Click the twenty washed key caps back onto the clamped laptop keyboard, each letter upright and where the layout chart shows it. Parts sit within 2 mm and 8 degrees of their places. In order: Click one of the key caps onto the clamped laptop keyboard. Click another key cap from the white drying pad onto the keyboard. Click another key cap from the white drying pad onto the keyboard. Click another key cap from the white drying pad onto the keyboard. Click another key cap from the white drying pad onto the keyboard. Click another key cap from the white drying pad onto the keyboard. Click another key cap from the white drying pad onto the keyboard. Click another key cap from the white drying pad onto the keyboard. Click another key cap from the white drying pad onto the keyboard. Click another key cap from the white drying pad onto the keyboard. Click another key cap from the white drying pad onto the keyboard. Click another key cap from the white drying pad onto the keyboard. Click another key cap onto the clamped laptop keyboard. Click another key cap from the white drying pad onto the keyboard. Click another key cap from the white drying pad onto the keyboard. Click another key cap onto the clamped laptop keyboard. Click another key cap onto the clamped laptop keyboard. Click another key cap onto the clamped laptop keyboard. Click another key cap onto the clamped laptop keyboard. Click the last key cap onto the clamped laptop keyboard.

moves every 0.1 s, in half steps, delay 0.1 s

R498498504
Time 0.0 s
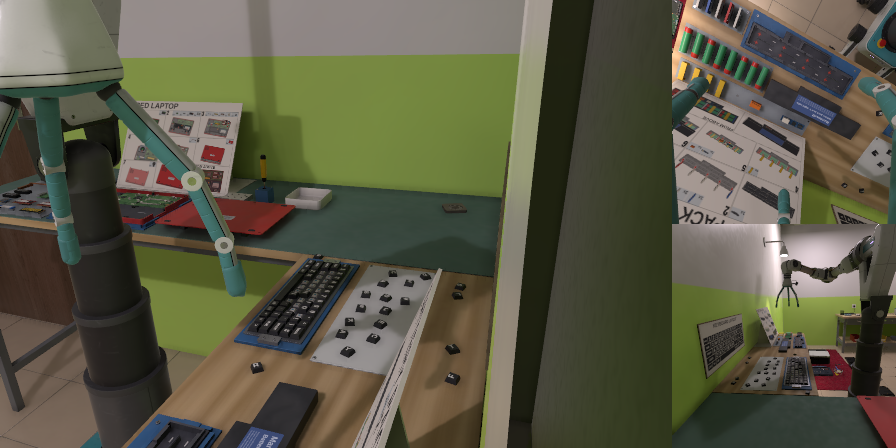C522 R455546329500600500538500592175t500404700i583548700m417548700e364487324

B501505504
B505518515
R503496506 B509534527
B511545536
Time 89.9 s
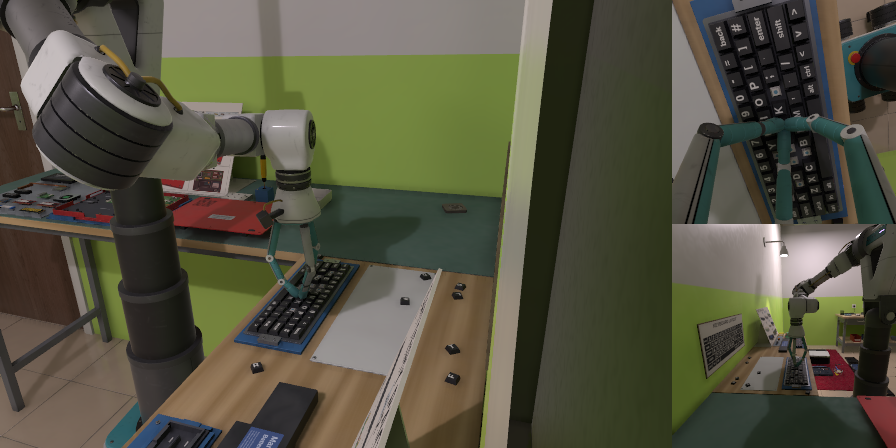C522 R480615452500600500455500589000t500494700i505503700m494504700e443522371

R498516502498500500500
Rt500508497i489493496m511494495
Rt500509497i488493496m512493495
R498510500
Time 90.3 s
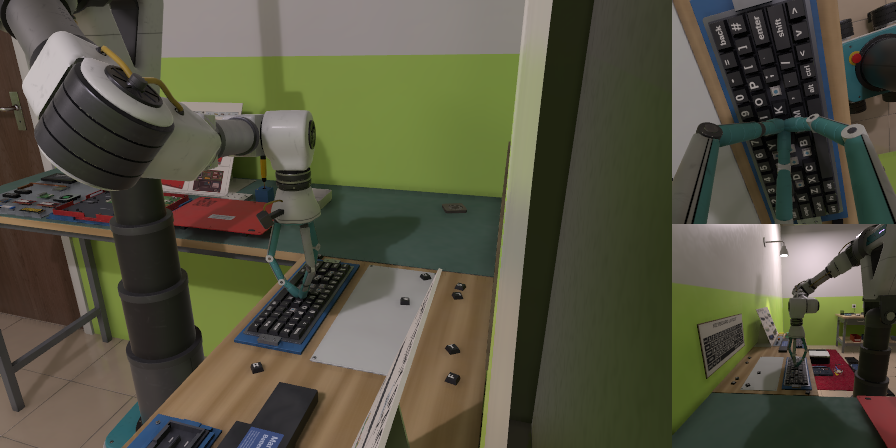C522 R480615452500600500454500589000t500495699i505503699m494503699e443523372

R498492498t500502499i494497498m506497497
R495474491500496500500t500491500i506504500m494503499
R487464459500484500500t500483501i515508501m487508500
R477462426500470500500t500484501i515508501m486508501
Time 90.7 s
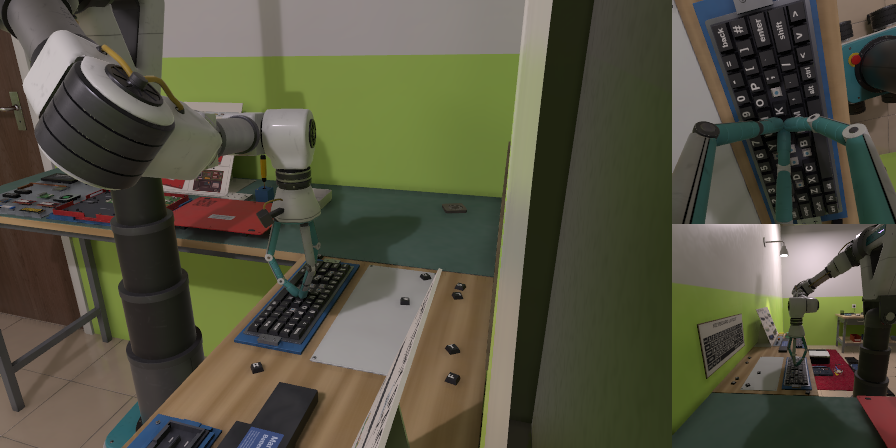C522 R480614451500600500454500589006t500490698i507504698m492505698e443522371

R465476387500454500500
R458488362500442500500
R454498346500436500500
R451504345500434500500
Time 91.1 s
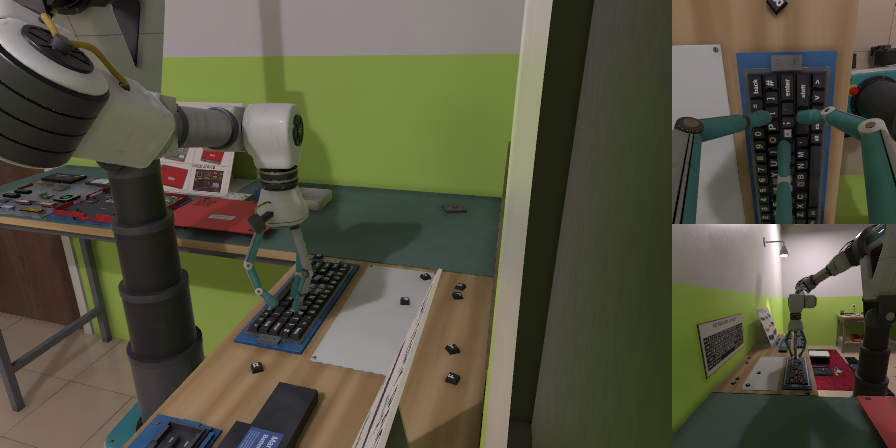C522 R475610434500600500433500574033t500477699i520511700m480512699e433514360

R455514356500438500500e386432437
R461520374500446500500
R471526409498460500500
R481526442498474500500
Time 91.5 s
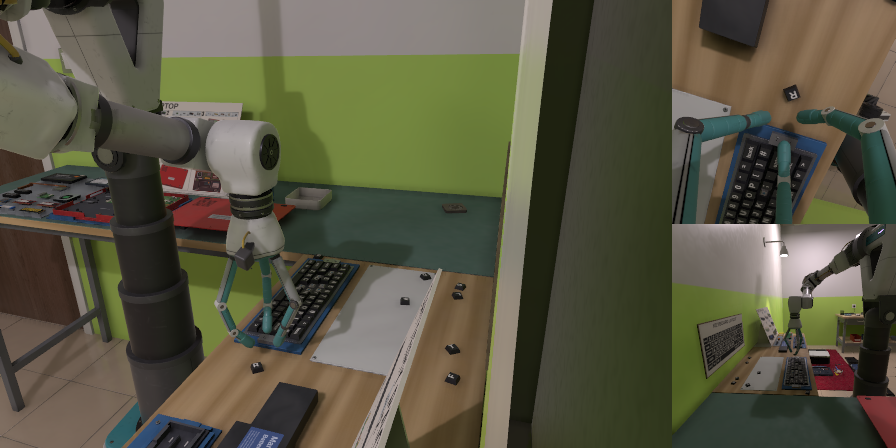C522 R468613411500600501413500549033t500477699i520511700m480512699e415503349

R491520473
R495510491
hold
hold
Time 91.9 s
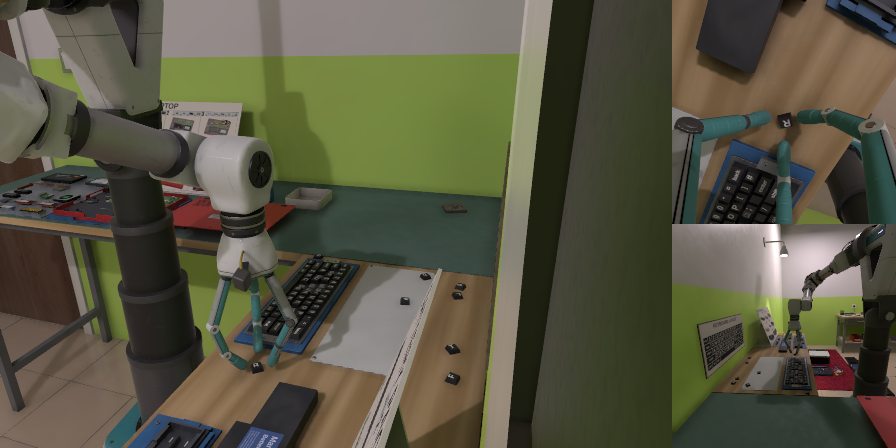C522 R466616406500600500409500542033t500477699i520511700m480512699e410501347

hold
R498512502500498500500t500503500i497499500m502499500
R498522502t500508500i492496500m507496500
R498524502t500501500i498499500m502499500
Rt500503499i496497499m505497499
